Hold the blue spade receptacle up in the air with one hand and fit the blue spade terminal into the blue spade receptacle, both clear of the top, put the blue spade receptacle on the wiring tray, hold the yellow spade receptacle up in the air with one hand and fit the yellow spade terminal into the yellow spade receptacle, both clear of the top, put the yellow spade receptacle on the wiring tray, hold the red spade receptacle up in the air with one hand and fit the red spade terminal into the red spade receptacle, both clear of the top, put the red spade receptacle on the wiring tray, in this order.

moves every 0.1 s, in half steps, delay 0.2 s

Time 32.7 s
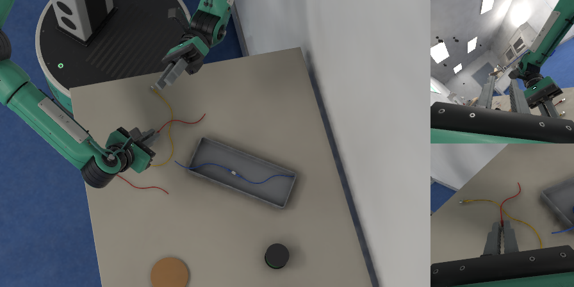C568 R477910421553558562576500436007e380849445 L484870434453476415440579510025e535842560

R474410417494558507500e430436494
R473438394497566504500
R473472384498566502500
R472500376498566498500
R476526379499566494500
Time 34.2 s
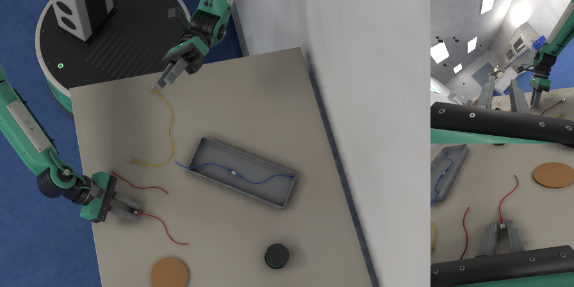C568 R468921372580557482479500402018e374855452 L483870434454476415440580510025e535842561

hold
R495488505500500500514 L504502499496496489500
R489478506 L509506496491492476500
R483464511498500500500 L513508495485488462500
R483456523496500497500 L515508495483486452500
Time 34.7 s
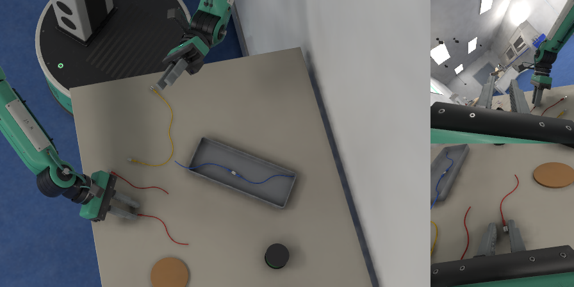C568 R467919373580557483479500402032e372853452 L485871433454477414447585506025e535843561

R486448558490504490500 L516508493482486447500
R491442594483510484500 L516510493482486447500
R498450620480516479500 L513508495482488449500
R507458626482520478500 L513508497485490454500
R515468626488524479500 L513508495489492463500
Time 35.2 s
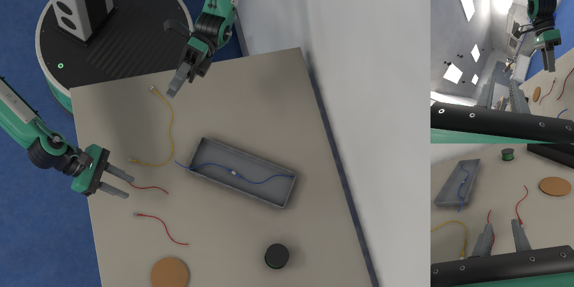C568 R465906394584545469470492405032e352848463 L489874430455485412495599485025e534844561

R522474621495526483500e468436477 L511506494491494474500
R524478621502528488500e493432445 L507504495495496487500
R520484629509532496500e510470463
R517492634516534503500
R518498639520534512500 L499494506500500500500
